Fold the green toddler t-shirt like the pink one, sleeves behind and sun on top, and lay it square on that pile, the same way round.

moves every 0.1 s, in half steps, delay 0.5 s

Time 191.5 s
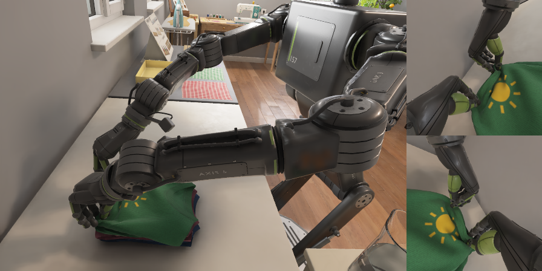C532 R458611365494600495422492438000t517537625i523553626m503553626r487547622l472549609e512552452 L461612337493600503590508456000t511451624i520453624m507439631r488453621l472451609e557546323

R498492503t498489500i500502500 L496492502t502513499i500497500m500496500
R496492505t498492500 L496490502i500502500m500500501
R495490504i500499500 L495488504t499504500
R496488502t499498501 L496488502t499501501
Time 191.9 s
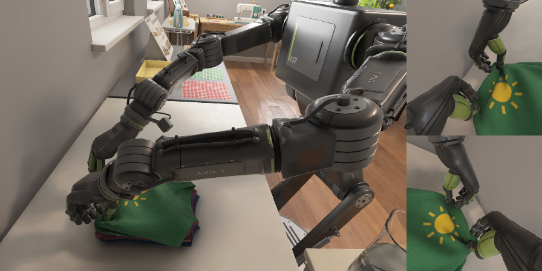C532 R456611365494600495422492438021t516530624i522566626m504565625r487567622l472570610e512552452 L460612337493600503590508456019t515469624i521434625m504435625r487434621l471431610e556546324

R498484503t499500501 L499486502t498499501
R500480503t500502501 L499480502t498494501
R500476503t500505500 L500476503t499493500
R502472504t501505500 L500470503t499495500
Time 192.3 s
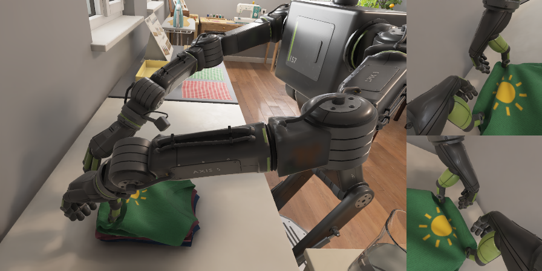C532 R455610365494600496422492438037t515518624i521571626m504570625r487570621l473572609e512551451 L458610337493600504590508456039t517483623i521429625m504429625r487430622l473427609e555546325

R502466504t501504500 L503466502t500497500
R502464504 L502464504
R502466504 L502468504
R505478504 L502478504
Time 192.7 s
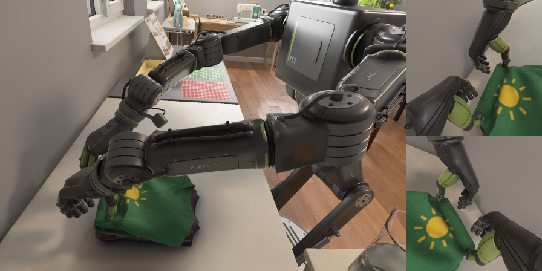C532 R454607365493600495422492438036t514518625i521570625m504570625r487570621l473572609e512550451 L457608337493600503590508456036t515480624i521430625m504430625r487430622l473427609e555544325

L503490502
hold
hold
hold
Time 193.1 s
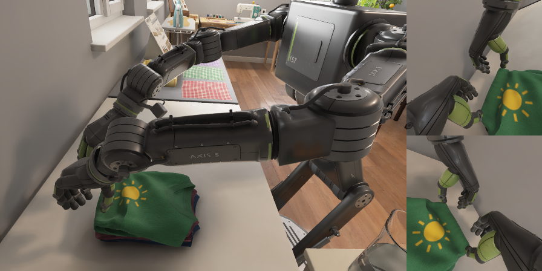C532 R454601365493600496422492438032t515523625i521570625m504570625r487570621l473572609e510547452 L457601337493600503590508457032t515476624i521430625m504430625r487430622l473427609e555541324

hold
hold
R505496504
hold
